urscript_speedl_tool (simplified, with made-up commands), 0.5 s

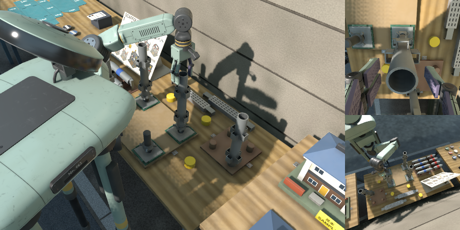R 47 727 992, 2 100 -3, 78 0 63, 68. Base. Camera 1770, 0 69 72, 100 0 0

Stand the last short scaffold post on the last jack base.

speedl(in_tool([-0.118, 0.013, -0.091, 0.00, 0.02, 0.00]), a=5)
rq_move(102)
set_base([0.000, 0.000, 0.000])
